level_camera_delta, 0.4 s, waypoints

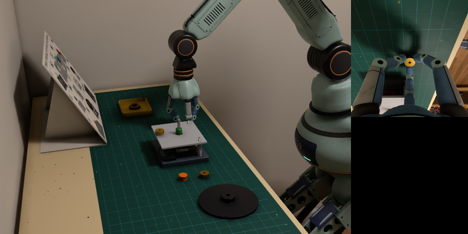R 11 598 1342, 1 100 0, 96 -1 -29, 19, tips 0 -17 146, 16 9 146, -15 9 146. Base. Camera 621, -1 40 92, 100 3 0

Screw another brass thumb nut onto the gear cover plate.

R504437463500473500485t500511495i485492492m513493493 B500500500
